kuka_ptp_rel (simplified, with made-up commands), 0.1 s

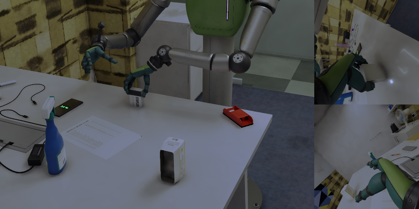R joints -7 37 15 108 87 -29 31, 549 -344 277, 53 83 -19, 85 -51 15, 96, tips 15 -12 123, 21 106 124, 4 106 125, -13 107 122, -28 104 102. L joints 45 -8 -90 87 15 -55 -4, 365 -285 66, 53 -5 -85, 9 100 -1, 60, tips 15 -9 125, 21 -86 126, 4 -82 126, -12 -81 122, -28 -80 109. Camera 2075 488 984, -82 -33 -46, -35 94 -4

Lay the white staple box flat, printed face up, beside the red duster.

L: GRIP(58.7)
L: SET_thumb({thumb_x 0.0, thumb_y 2.3, thumb_z 0.0})
L: SET_middle({middle_x 0.0, middle_y -2.3, middle_z 0.1})
L: SET_ring({ring_x 0.0, ring_y 1.5, ring_z 0.0})
L: SET_little({little_x 0.0, little_y 2.0, little_z 0.0})
